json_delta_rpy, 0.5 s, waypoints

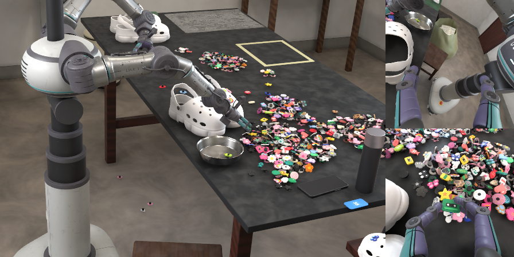R 563 -202 55, 73 -2 -68, 9 -99 13, 19, tips 0 -16 96, 8 11 96, -8 18 97. L 307 97 208, -23 -83 -51, -92 2 39, 83, tips 0 50 96, 8 -49 97, -8 -49 97. Camera -382 -1885 1004, 36 82 -45, 92 -38 6

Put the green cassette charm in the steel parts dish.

{"right": {"position": {"x": -54.1, "y": -26.4, "z": 28.1}, "rotation": {"roll": -0.4, "pitch": 0.3, "yaw": -1.3}, "grip": 0.05, "thumb": {"thumb_x": 0.0, "thumb_y": 2.9, "thumb_z": -1.0}, "index": {"index_x": 0.0, "index_y": -0.1, "index_z": 0.0}, "middle": {"middle_x": 0.0, "middle_y": -7.0, "middle_z": -1.5}}}
